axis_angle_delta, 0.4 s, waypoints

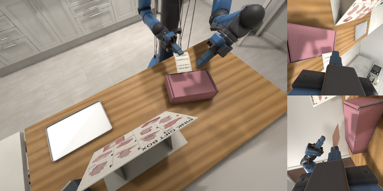R 478 -118 165, 94 34 -6, -7 1 -100, 0. L 613 -77 224, 14 -64 -76, -9 -77 63, 0. Base. Camera 991 -367 692, -49 2 -87, 16 99 -6

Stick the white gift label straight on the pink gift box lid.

right position: 5.8 1.0 -2.6; rotation: -0.16 -0.18 0.97 0.5; gripper: 0.0
left position: 2.9 1.0 -4.4; gripper: 0.0
base: 0.0 0.0 0.0
